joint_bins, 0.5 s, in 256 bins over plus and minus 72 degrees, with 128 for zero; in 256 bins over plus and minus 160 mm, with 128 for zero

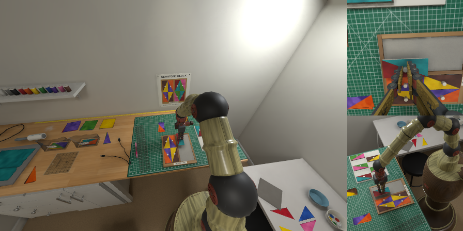R joints 6 15 34 89 0 42 -87, 591 -61 66, -1 0 -100, -99 16 1, 10. Torso joints 266. Base. Camera 57 166 863, 69 -22 -69, -30 -95 0

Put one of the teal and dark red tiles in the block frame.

128 129 129 128 128 126 128 0 128 128 128 128
